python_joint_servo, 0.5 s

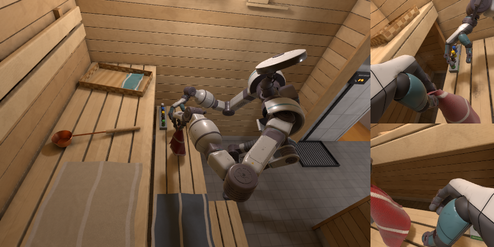R joints 46 23 -8 112 63 -76 22, 667 -85 220, -21 68 -70, 96 29 0, 56, tips 21 20 153, 30 96 155, 6 96 155. L joints 122 61 -92 127 70 -52 30, 637 126 341, 1 -3 -100, -74 67 -3, 0, tips 21 -47 154, 30 -66 156, 6 -64 154. Torso joints 345. Base. Camera 593 1005 1230, 1 -72 -69, -99 -11 11
right.servo_j([0.808, 0.395, -0.141, 1.963, 1.103, -1.319, 0.391])
right.gripper.move(0.056)
right.move_thumb(0.021, 0.020, 0.153)
right.move_index(0.030, 0.096, 0.155)
right.move_middle(0.006, 0.096, 0.155)
left.servo_j([2.121, 1.070, -1.611, 2.217, 1.214, -0.913, 0.527])
left.gripper.move(0.000)
left.move_thumb(0.021, -0.047, 0.154)
left.move_index(0.030, -0.066, 0.156)
left.move_middle(0.006, -0.064, 0.154)
torso.move(0.345)
base.move(0.000, 0.000, 0.000)

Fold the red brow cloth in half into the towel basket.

right.servo_j([0.808, 0.395, -0.142, 1.961, 1.103, -1.318, 0.390])
right.gripper.move(0.055)
left.servo_j([2.128, 1.058, -1.613, 2.127, 1.531, -0.862, 0.016])
left.move_thumb(0.022, -0.060, 0.150)
left.move_index(0.029, -0.054, 0.152)
left.move_middle(0.006, -0.063, 0.153)
